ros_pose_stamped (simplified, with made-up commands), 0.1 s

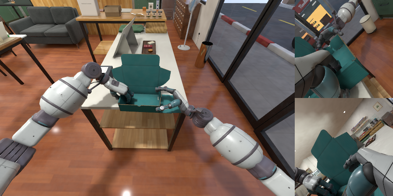R 674 -66 880, 5 99 -12, 97 -2 23, 108, tips 22 -7 153, 30 121 155, 7 121 154. L 719 150 825, 17 -7 -98, 10 99 -5, 24, tips 22 -38 152, 30 -82 154, 6 -83 153. Base. Head 0 47. Camera 221 0 1373, 68 0 -73, 0 -100 0
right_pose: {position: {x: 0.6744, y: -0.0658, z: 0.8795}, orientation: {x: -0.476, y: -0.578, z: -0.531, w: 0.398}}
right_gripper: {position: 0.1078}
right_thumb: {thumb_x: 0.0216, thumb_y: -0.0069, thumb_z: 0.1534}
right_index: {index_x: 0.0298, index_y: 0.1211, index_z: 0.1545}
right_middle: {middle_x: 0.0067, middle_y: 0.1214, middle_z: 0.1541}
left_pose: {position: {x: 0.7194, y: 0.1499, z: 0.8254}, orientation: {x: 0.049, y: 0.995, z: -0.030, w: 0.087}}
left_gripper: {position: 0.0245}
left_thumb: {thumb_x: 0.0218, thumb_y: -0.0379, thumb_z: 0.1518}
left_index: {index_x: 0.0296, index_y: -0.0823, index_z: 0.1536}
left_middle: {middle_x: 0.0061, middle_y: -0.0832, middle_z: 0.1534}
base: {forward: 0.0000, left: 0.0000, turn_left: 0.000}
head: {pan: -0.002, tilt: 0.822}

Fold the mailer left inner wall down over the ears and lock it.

right_pose: {position: {x: 0.6778, y: -0.0653, z: 0.9005}, orientation: {x: -0.485, y: -0.606, z: -0.488, w: 0.400}}
right_gripper: {position: 0.1007}
right_thumb: {thumb_x: 0.0216, thumb_y: -0.0001, thumb_z: 0.1548}
right_index: {index_x: 0.0298, index_y: 0.1160, index_z: 0.1556}
right_middle: {middle_x: 0.0054, middle_y: 0.1195, middle_z: 0.1546}
left_pose: {position: {x: 0.7201, y: 0.1514, z: 0.8253}, orientation: {x: 0.051, y: 0.994, z: -0.030, w: 0.088}}
left_gripper: {position: 0.0056}
left_thumb: {thumb_x: 0.0223, thumb_y: -0.0439, thumb_z: 0.1508}
left_index: {index_x: 0.0296, index_y: -0.0776, index_z: 0.1528}
left_middle: {middle_x: 0.0061, middle_y: -0.0810, middle_z: 0.1534}
base: {forward: -0.0001, left: -0.0001, turn_left: 0.000}
head: {pan: -0.004, tilt: 0.821}
